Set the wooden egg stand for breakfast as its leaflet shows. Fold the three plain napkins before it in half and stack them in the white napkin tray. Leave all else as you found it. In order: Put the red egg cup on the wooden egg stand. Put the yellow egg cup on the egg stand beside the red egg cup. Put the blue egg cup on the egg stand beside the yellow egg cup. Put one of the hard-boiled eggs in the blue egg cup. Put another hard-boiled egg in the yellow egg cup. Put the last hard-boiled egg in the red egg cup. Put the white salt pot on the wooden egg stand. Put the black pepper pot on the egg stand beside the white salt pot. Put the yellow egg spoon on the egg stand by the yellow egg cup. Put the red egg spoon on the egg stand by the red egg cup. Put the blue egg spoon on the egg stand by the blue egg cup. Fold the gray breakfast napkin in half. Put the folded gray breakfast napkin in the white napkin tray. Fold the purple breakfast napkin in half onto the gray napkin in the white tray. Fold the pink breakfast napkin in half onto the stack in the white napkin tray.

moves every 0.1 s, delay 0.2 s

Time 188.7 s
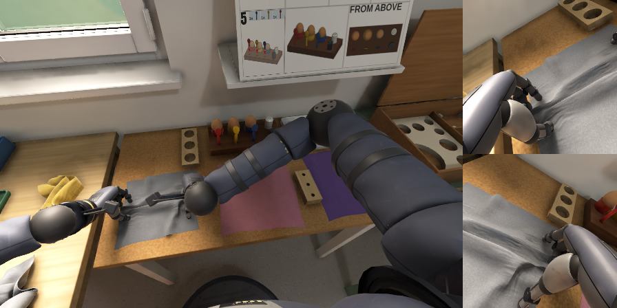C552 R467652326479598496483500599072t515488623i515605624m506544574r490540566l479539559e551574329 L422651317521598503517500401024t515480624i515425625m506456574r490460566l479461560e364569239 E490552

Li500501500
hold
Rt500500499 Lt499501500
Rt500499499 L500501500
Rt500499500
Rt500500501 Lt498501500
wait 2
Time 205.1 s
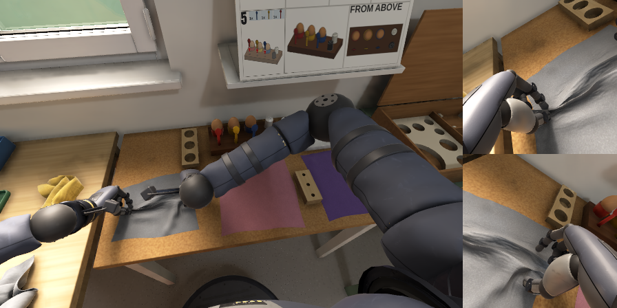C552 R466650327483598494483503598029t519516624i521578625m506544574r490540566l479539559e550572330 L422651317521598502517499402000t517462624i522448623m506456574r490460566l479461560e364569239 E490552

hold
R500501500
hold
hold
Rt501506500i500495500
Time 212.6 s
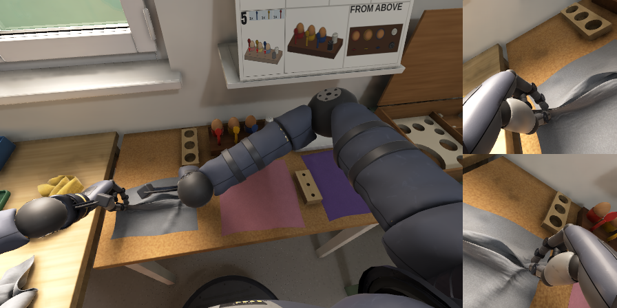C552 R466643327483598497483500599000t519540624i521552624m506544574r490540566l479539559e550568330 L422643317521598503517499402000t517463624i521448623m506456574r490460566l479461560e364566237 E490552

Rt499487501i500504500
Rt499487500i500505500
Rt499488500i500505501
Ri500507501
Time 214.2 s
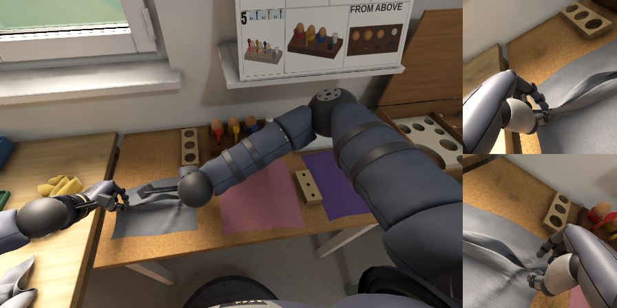C552 R466644327483598497483500599017t515525624i515570625m507543574r490540566l479539559e550569330 L422645317521598502517499402000t517463624i521448623m506456574r490460566l479461560e364567238 E490552

R499504500t500504500i500497500 L500507500
R499504500500500502500t500504499i500495499m500500499 L500506500
R499504500t501514496i502485495m500500497r500500498l500500498 L500504500
R500503500499500501500t500502500i500497500m499500500r500501500l500499500 L500502500
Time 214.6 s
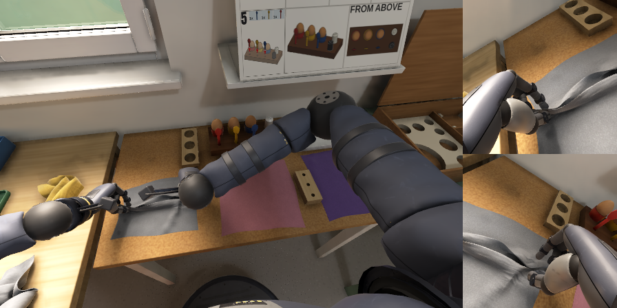C552 R466646327481598497483500598010t515529624i515565625m507543575r490540566l479539559e551571330 L422648317521598502517499402000t517463624i521448623m506456574r490460566l479461560e364568238 E490552

R500502500t500508498i501493498m500500499r500501498l500500499
Rt499496502i499505502m500500501r500500501l500500501
Rt499495502i499507502m500500501
hold
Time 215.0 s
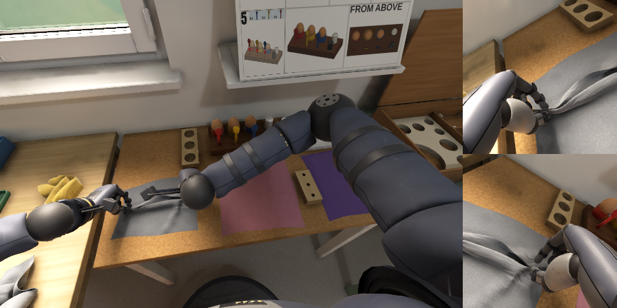C552 R465647327480598496483500598000t516537622i516556623m506543573r490541565l478539558e551571330 L422649317521598502517499402000t517463624i521448623m506456574r490460566l479461560e364569239 E490552

hold
hold
R500500500 L500501500
R500501500 L500502500
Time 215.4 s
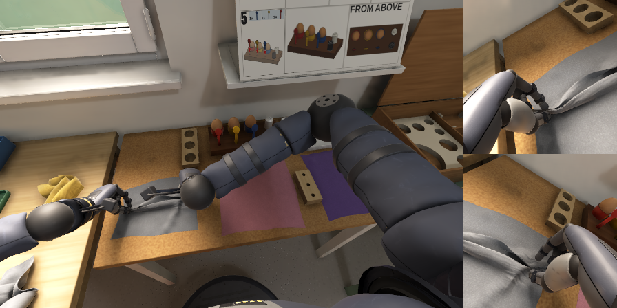C552 R465647327479598496483500598008t515530625i515563626m506544574r490540566l478539559e551571330 L422649317521598502517499402000t517463624i521448623m506456574r490460566l479461560e364569239 E490552

R500503500 L500503500
R500505500 L500505500
R500507500 L500506499
R500508499 L500506499
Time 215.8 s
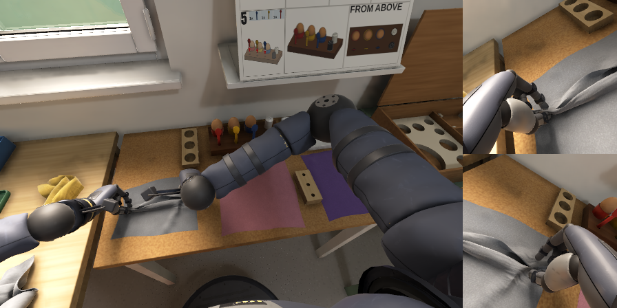C552 R465648327480598496483500598008t515530625i515563626m506544574r490540566l478539559e551572330 L422650317521598503517499402000t517463624i521448623m506456574r490460566l479461560e364569239 E490552

R500507499 L500504500
R500506500 Lt501491498i499506497
R499504501 Lt502486496
R500504500 Lt502483496
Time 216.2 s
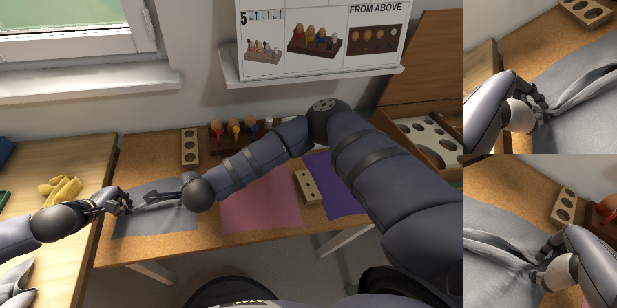C552 R465651327479598496483500599008t515530625i515563626m506544574r490540566l478539559e550574330 L422651317521598503517499402000t516463624i521448623m506456574r490460566l479461560e364570240 E490552

Lt502482495
Lt502480493
Lt502477490
Rt501499500
Lt502480490
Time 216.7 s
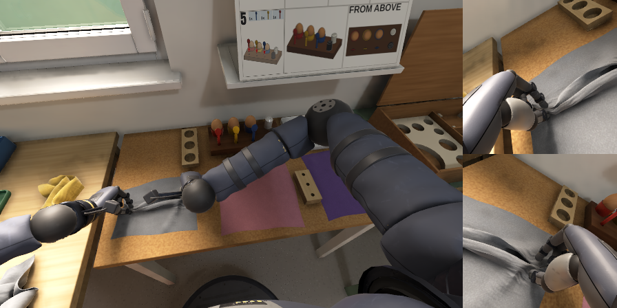C551 R465651328479598497483500599008t515530625i515563626m506544574r490540566l478539559e550574330 L422651317521598502517499401000t516459624i521445623m506456574r490460566l479461560e364570240 E490552

Rt501497499i499505499 Lt500502498i497501500
Rt501487499i499515499 Lt499521499i492484502
Rt501476499i499526499 Lt499533499i490471501
Rt501464499i500536498 Lt499544497i491463499
Rt501458496i501542495 Lt500546495i493455496
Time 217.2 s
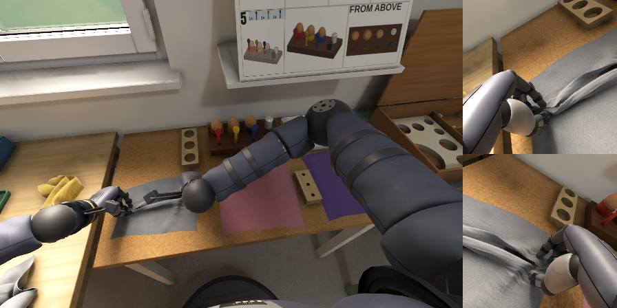C552 R465651327479598496483500598021t516522623i515573624m506544574r490540566l478539559e550574329 L422651317521598503517499401012t516473623i516436624m506456574r490460566l479461560e364570239 E490552

Rt501460492i502531494 Lt500529497i494453490
Rt503471491i501511498 Lt500510500i497461486
Rt500483492i500499501 L500501501t499498503i502486495
Rt498502501i499492504 Lt500496502i505508506
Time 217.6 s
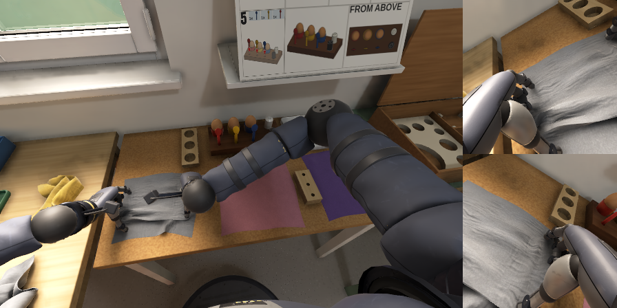C552 R466652327480598496483501598088t518477619i516615619m506544574r490540566l478539559e551574329 L422652317521598502517499402083t515517621i510382616m506456574r490460566l479461560e365570239 E490552

Rt496511505i499493503 Lt500497502i505516510
Rt498515507 Li503514507
Rt499510504
Ri500498501 Li500504502
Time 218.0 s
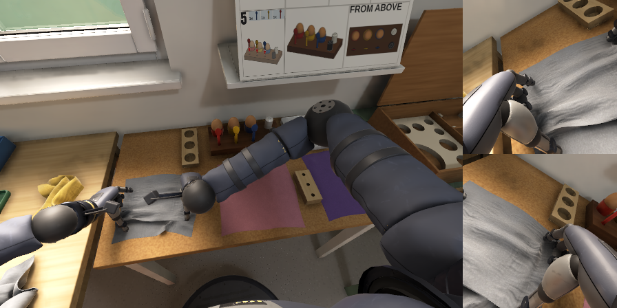C552 R465652327479598496483500598078t516483621i515608623m506544574r490540566l478539559e550574329 L422652317521598502517499402074t515513623i515391622m506456574r490460566l479461560e364570239 E490552

Rt499503501i500498501 Lt500498501
Rt499503501i500497501 Li500504501
hold
Rt500503501 L500501500500500500500
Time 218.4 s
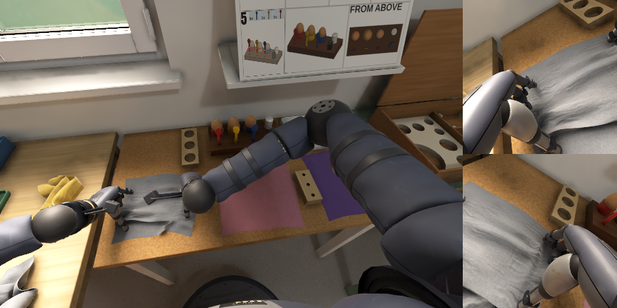C552 R465652327479598496483500598073t515486623i515606623m506544574r490540566l478539559e550574329 L422652317521598503517499402071t515512623i515394624m506456574r490460566l479461560e364570239 E490552

Rt500503501 Lt500501500
hold
Li501499500
Li501498500
hold
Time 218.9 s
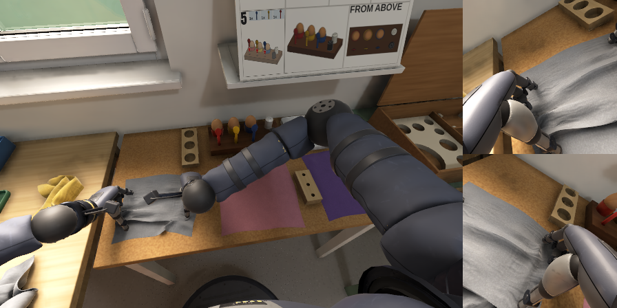C552 R465652327479598496483500598071t515487623i515604624m506544574r490540566l478539559e550574329 L422652317521598503517500402070t515512623i515397624m506456574r490460566l479461560e364570239 E490552

Li500498500
Rt500503501i500501500
hold
hold
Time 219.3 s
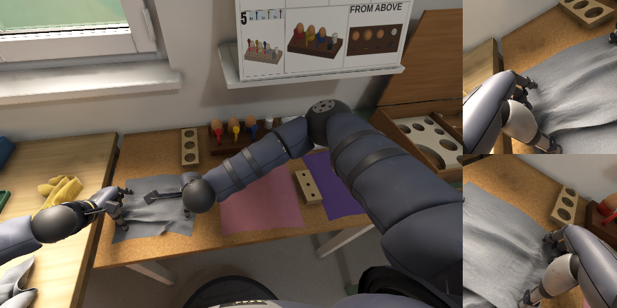C552 R465652327479598496483500598071t515488623i515604624m506544574r490540566l478539559e550574329 L422652317521598503517499402071t515512623i516395624m506456574r490460566l479461560e364570239 E490552

hold
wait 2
Lt500501499
hold
Rt500502500
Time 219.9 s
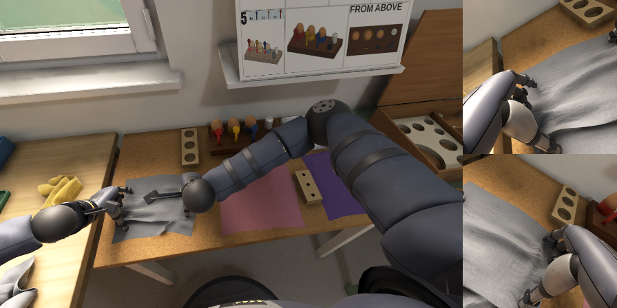C552 R465652327479598496483501598071t515488623i515606624m506544574r490540566l478539559e550574329 L422652317521598503517499402071t515512623i516394623m506456574r490460566l479461560e364570239 E490552

Lt500501500
Lt500500501i500501500
Li499502501
R500502500t500501501 L501501500i499504501
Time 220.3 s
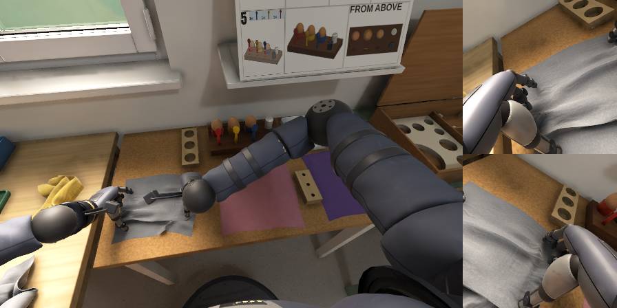C552 R465652327479598496483501598071t515489623i515606624m506544574r490540566l478539559e550574329 L422652317521598503517499402073t515513623i515394623m506456574r490460566l479461560e364570239 E490552

L501502500501500500500i500505501
Li500505501
L500502499i500505501
R500502500501500500500t499500500 Li500505502
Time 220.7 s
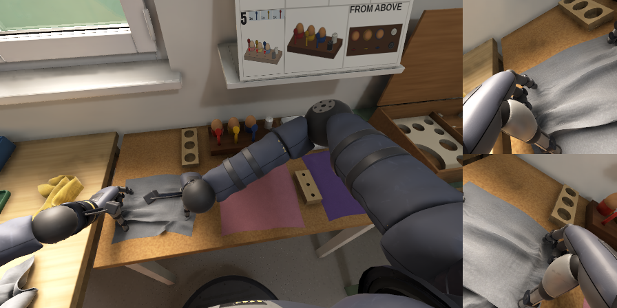C552 R465652327479598496483501598071t515489623i515606624m506544574r490540566l478539559e550574329 L422652317521598504517500401071t514513623i515397624m506456574r490460566l479461560e364570239 E490552

Lt501499501i501506502
Li501507502
Rt499500500 Li501508502
Li500508502
Lt500498501i500508502
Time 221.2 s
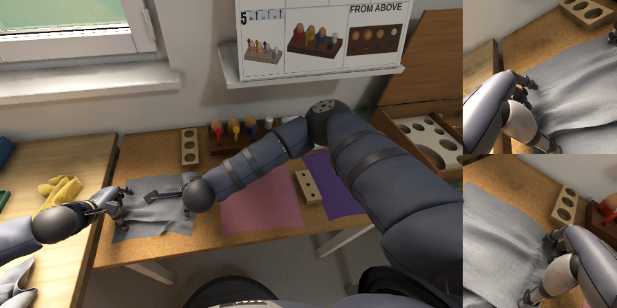C552 R465652327479598496483500598071t515488623i515605624m506544574r490540566l478539559e550574329 L422652317521598504517501402070t515513623i516399625m506456574r490460566l479461560e364570239 E490552

Li500508502
Rt499499500
hold
Lt500498501
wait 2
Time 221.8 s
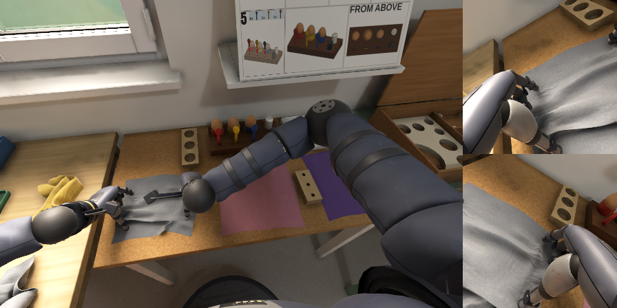C552 R465652327479598496483500598071t515488623i515605624m506544574r490540566l478539559e550574329 L422651317521598505517501402069t515512623i515401625m506456574r490460566l479461560e364570239 E490552

hold
hold
Ri500501500
hold
Rt499499499 Li500506501
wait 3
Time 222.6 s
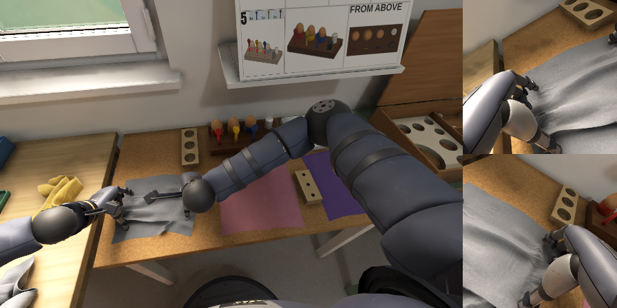C552 R465652327479598496483500599072t515487622i515606624m506544574r490540566l478539559e550574329 L422652317521598505517501402068t515512623i515401625m506456574r490460566l479461560e364570239 E490552

Rt499502500
hold
Rt500504501 Li500506501
Rt500505501
Lt500499500i500506501
hold
Rt499503501 Li500506501
hold
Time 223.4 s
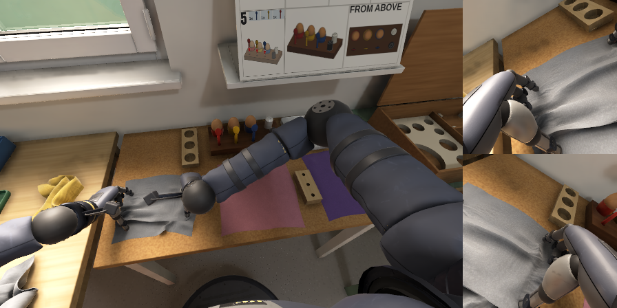C552 R465652327479598496483500598070t515490622i515606624m506544574r490540566l478539559e550574329 L422652317521598505517501402068t515512623i515402625m506456574r490460566l479461560e364570239 E490552

Ri499499500 Li500506502
hold
Li500506501
Ri500501500 Lt500501500
Li500504500
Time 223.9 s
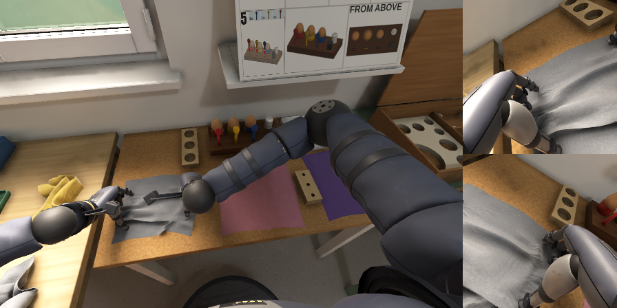C552 R465652327479598496483500598069t515489623i515604624m506544574r490540566l478539559e550574329 L422651318521598505517501402067t515511623i515403626m506456574r490460566l479461560e364570239 E490552

R500502500i500502499
hold
hold
Li500504501
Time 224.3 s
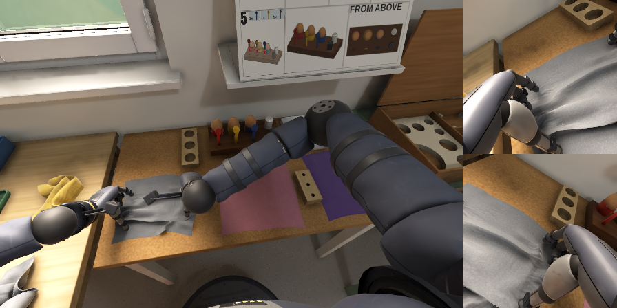C552 R465652327479598496483500598070t515490623i515606623m506544574r490540566l478539559e550574329 L422652317521598505517501402067t515512623i515403626m506456574r490460566l479461560e364570239 E490552

Li500505501
Ri500499501
hold
Rt500502500 Li500506501
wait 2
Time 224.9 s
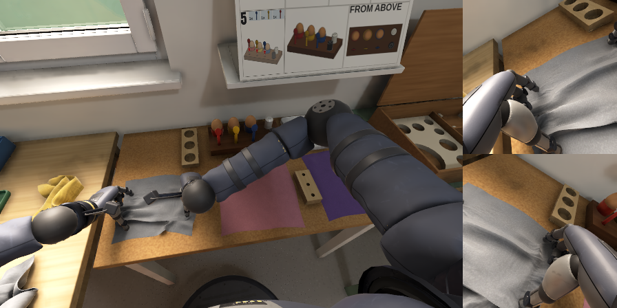C552 R465652327479598496483501598069t515490623i515606623m506544574r490540566l478539559e550574329 L422652318521598505517501402067t515512623i515403626m506456574r490460566l479461560e364570239 E490552

hold
Lt499501499
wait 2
Ri501499500 Li501506501
Lt501500501
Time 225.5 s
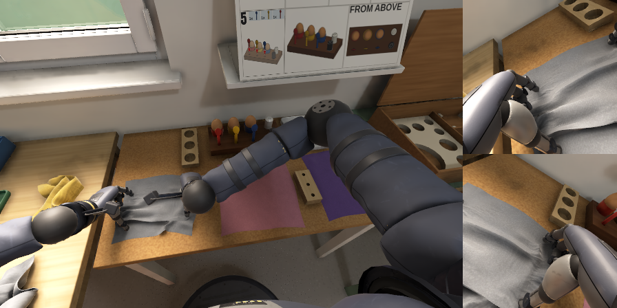C552 R465652327479598496482500598070t515490623i515606623m506544574r490540566l478539559e550574329 L422652318521598505517501402068t515513622i515403626m506456574r490460566l479461560e364570239 E490552

hold
hold
hold
Ri500499500 Li500505501
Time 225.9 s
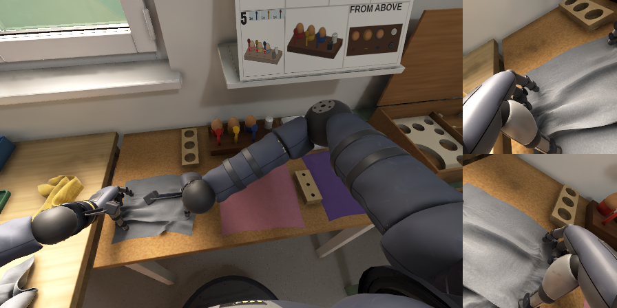C552 R465652327479598496483500598070t515490623i516606623m506544574r490540566l478539559e550574329 L422652318521598505517501402067t515512623i516404626m506456574r490460566l479461560e364570239 E490552

hold
Ri500497501
Ri500496501
Ri500494502 Li499505501
Ri500493502
Ri499492502
Ri499491502
Ri499491502
Ri500492502 Lt500499500
Ri500492502
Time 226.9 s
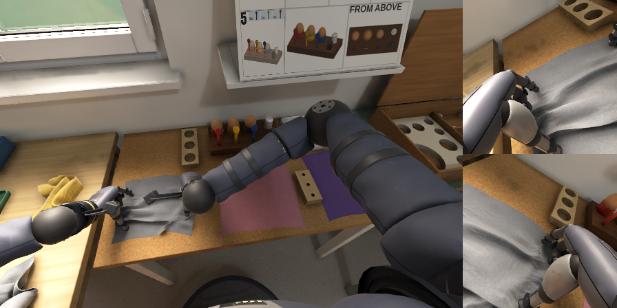C552 R465652328479598497483499598065t516491623i515599625m506544574r490540566l478539559e550574329 L422651317521598505517501401067t515512623i515404626m506456574r490460566l479461560e364570239 E490552

Ri500492502
Li500504501
hold
Lt500501500
Ri500494501
hold
Li501503500
Ri500495501
Li501502500
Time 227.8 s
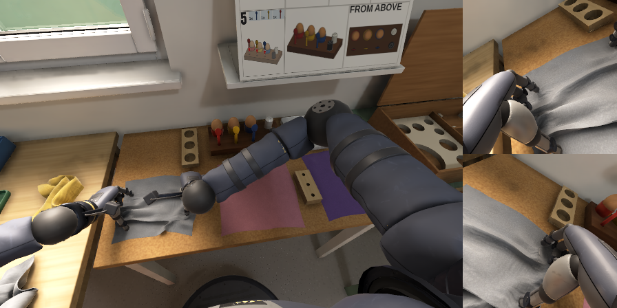C552 R465652328479598497483499598064t516492623i515598626m506544574r490540566l478539559e550574329 L422651317521598505517501402067t515513623i515404626m506456574r490460566l479461560e364570239 E490552

Li500503501
hold
hold
Lt499500500i500504501
hold
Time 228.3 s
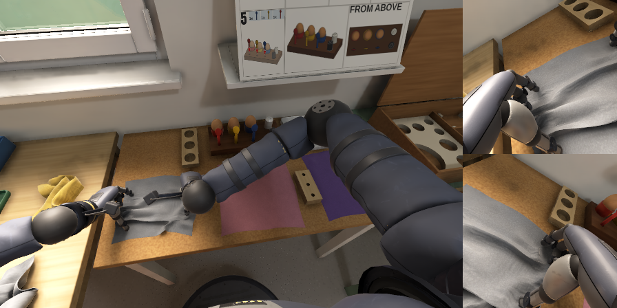C552 R465652328479598497483499598064t516492623i515598626m506544574r490540566l478539559e550574329 L422651317521598505517501402067t515513623i516404626m506456574r490460566l479461560e364570239 E490552

hold
Li500503500
Li500502500
E498500
Lt500499500 E485499
Ri500495501 E460498
E428496
Li500503501 E397495
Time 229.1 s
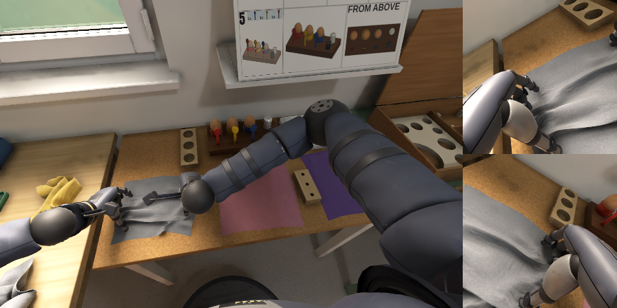C551 R462652326479598497479499598064t516492623i515598626m506544574r490540566l478539559e547574331 L419652315521598505521501402067t515512623i516403626m506456574r490460566l479461560e364570234 E488552

Li500504501 E372493
E355492
L500503499 E349492
E353492
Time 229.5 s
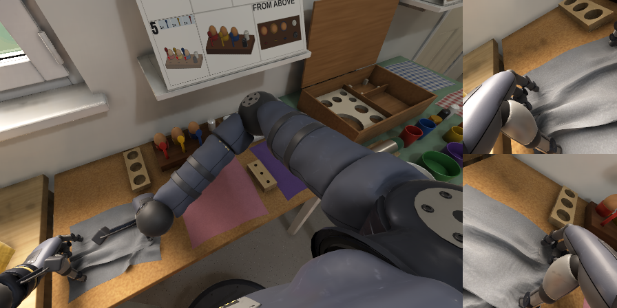C550 R426652300483598488439499579064t516492623i515598626m506544574r490540566l478539559e500575341 L392652270516598514561501421067t515512623i516403626m506456574r490460566l479461560e378571174 E462551

Ri500496501 E367493
L501503499499500499500 E391494
E423496
Ri501496501 Lt499500500
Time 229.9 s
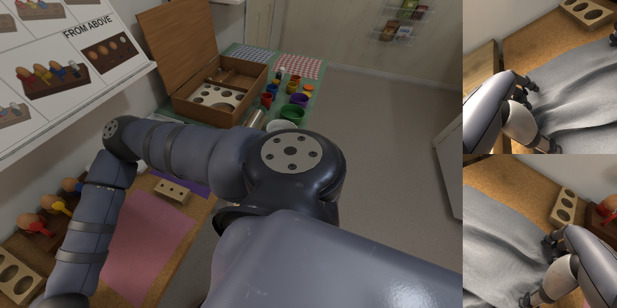C548 R402652243493598480404499528064t516492623i515598626m506544574r490540566l478539559e438575320 L392652199505598521596501472067t515512623i516403626m506456574r490460566l479461560e437571113 E426549

Lt500501500
hold
Li499503501
hold
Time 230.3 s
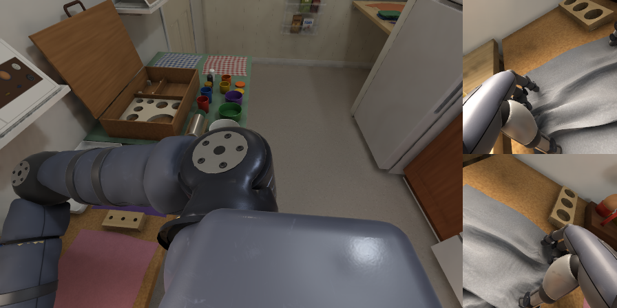C548 R402653223497598479400499508064t516492623i516598626m506544574r490540566l478539559e422575305 L401653178501598521600501492068t515513623i516403626m506456574r490460566l479461560e463571103 E414548

Ri500497501
Lt500499500
Ri500497500 Li500501500
Ri500498500
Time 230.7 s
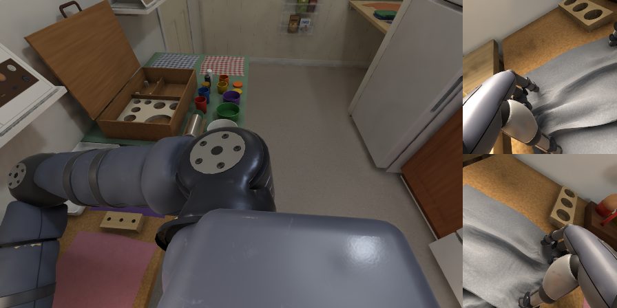C548 R402653222497598479400499508064t516492623i516599626m506544574r490540566l478539559e421575305 L402652177500598521600501492068t515513623i515403626m506456574r490460566l479461560e463571102 E414548

Ri500499500 Li500500499
Li500499499
hold
Lt500501500
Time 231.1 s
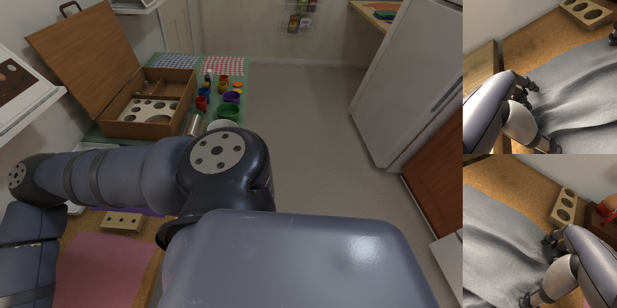C548 R402653222498598479400499508064t516492623i516599625m506544574r490540566l478539559e422575305 L402653177501598521600501492067t515512623i515402626m506456574r490460566l479461560e463571102 E414548

Ri500497501 Li500501501
Li500502501
Li499503501
Ri500498500
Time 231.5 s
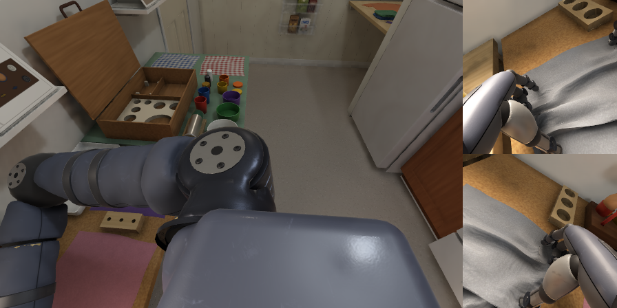C548 R402653222498598479400499508064t516492623i515599626m506544574r490540566l478539559e422575305 L402653177501598521600501492067t515512623i515402626m506456574r490460566l479461560e463571102 E414548

hold
Ri500499500 Li500502500
hold
hold
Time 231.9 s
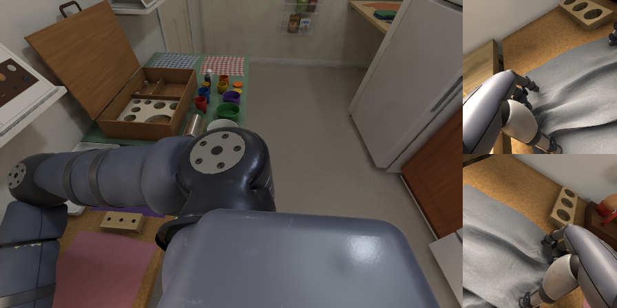C548 R403653222498598479400499507064t516492623i515599625m506544574r490540566l478539559e422575305 L402653178501598521600501492068t515513623i515403626m506456574r490460566l479461560e463571102 E414548

Ri500497501
Li500503501
hold
Li500504501
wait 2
Rt501500499i500498500
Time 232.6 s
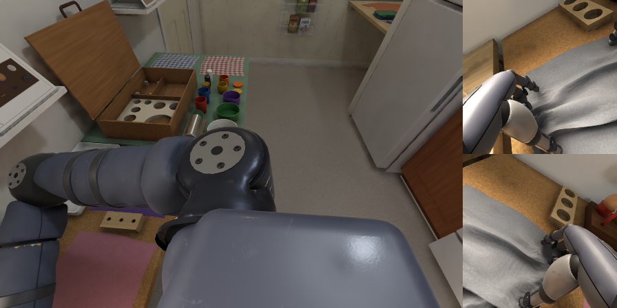C548 R402653222498598479400499507064t516492623i515599626m506544574r490540566l478539559e422575305 L402653177501598521600501492068t515513623i516403626m506456574r490460566l479461560e463571102 E414548

Lt499499500
Rt501500500
Rt501501501
Rt502501501i500497501
R501501500i500496501 L501502499
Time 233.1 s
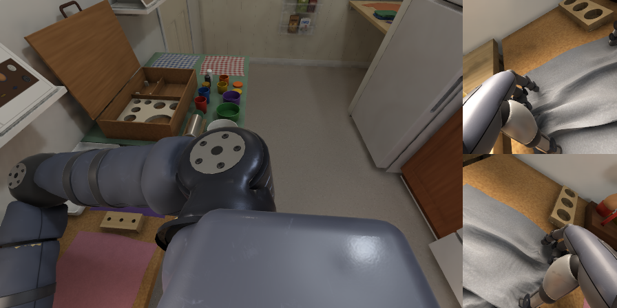C548 R402653222498598479400499507065t516492623i515599625m506544574r490540566l478539559e422575305 L402653177501598521600501492067t515512623i516403626m506456574r490460566l479461560e463571102 E414548

R501500500t502500500 L501500499
R500497499 L500497500
R501493499i500496501 L500493500
R501489500t498497500i499502500 L501489500i499499500
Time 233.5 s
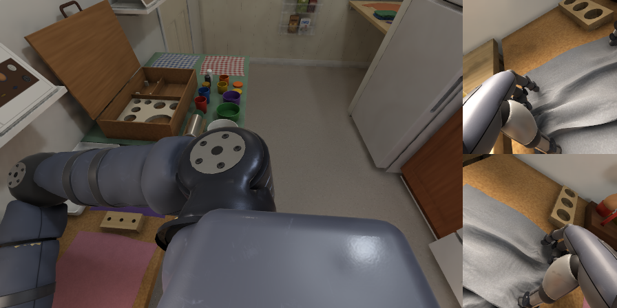C548 R403652222498598479400500507063t518492623i516597626m506544574r490540566l478539559e422575305 L402652177501598521600500493066t515512623i516405626m506456574r490460566l479461560e464571102 E414548

R500486501t498496500i500508498 L501487500i500491498
R499485500t498496500i500509498 L500485500t501500500i500490497
R499485500 L499486500i500492498
R500487500i500503499 L500487500
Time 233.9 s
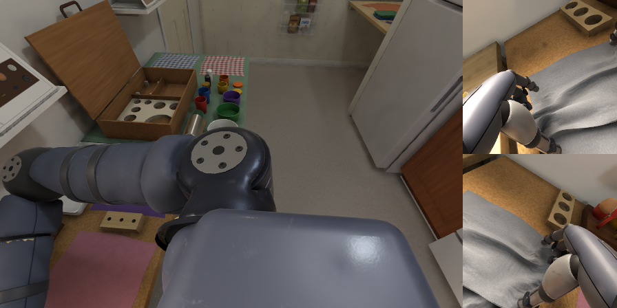C548 R403646222498598479400500507070t516488623i515603625m506544574r490540566l478539559e421572306 L402647177501598521600500493069t515512623i515398625m506456574r490460566l479461560e465568101 E414548

R501490500 L500489500
R500492500 L500492500
R500495501 L500496500
R500498501 L500498500
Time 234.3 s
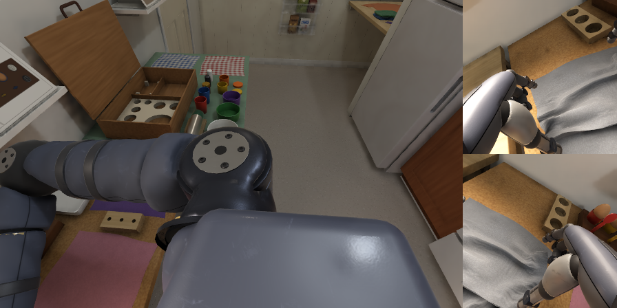C548 R403642222498598479400500507072t515487623i515605624m506544574r490540566l478539559e421569306 L402642177502598521600500493071t515512623i515394624m506456574r490460566l479461560e466567101 E414548

R500499500
hold
hold
hold
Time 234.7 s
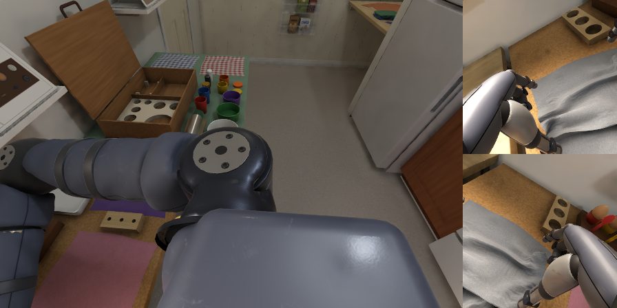C548 R403641222498598479400500507072t515487623i515606624m506544574r490540566l478539559e421568307 L402641177502598521600500493071t515512623i515395624m506456574r490460566l479461560e466566101 E414548

hold
E511500
E533499
E563499
E593498
E620497
